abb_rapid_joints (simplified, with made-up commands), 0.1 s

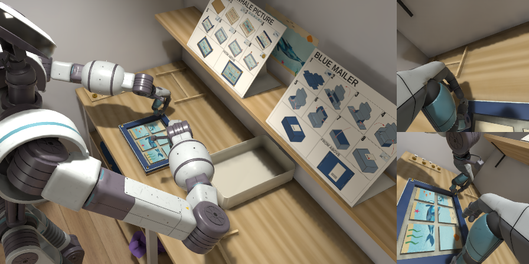R joints 67 31 -84 105 43 -42 22, 583 132 94, 7 15 -99, 50 85 16, 110, tips 22 -7 153, 34 123 155, 9 123 155. L joints 37 55 -45 104 21 -73 73, 653 395 46, -1 1 -100, -86 -51 0, 5, tips 24 -39 133, 27 -73 136, 9 -55 81. Torso joints 548. Base. Camera -25 -972 1342, 40 61 -68, 86 -51 5
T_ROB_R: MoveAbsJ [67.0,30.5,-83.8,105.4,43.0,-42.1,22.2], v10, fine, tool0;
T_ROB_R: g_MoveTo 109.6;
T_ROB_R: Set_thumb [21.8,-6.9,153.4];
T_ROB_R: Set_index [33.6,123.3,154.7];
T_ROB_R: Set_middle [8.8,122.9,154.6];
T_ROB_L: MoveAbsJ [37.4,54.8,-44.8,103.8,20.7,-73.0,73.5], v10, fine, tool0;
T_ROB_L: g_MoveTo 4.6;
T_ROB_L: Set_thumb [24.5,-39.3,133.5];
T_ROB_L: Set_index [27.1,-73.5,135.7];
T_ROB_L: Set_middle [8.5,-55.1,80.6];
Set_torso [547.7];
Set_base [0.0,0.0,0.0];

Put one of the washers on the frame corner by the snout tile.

T_ROB_R: g_MoveTo 109.5;
T_ROB_R: Set_thumb [21.5,-6.9,153.3];
T_ROB_R: Set_index [33.5,122.8,154.3];
T_ROB_R: Set_middle [9.2,123.0,154.9];
T_ROB_L: MoveAbsJ [37.3,54.7,-44.9,103.5,20.5,-72.8,73.5], v20, fine, tool0;
T_ROB_L: g_MoveTo 0.0;
T_ROB_L: Set_thumb [25.0,-43.3,131.6];
T_ROB_L: Set_index [27.7,-69.7,134.0];
T_ROB_L: Set_middle [8.5,-54.5,81.2];
Set_base [0.0,-0.1,0.0];
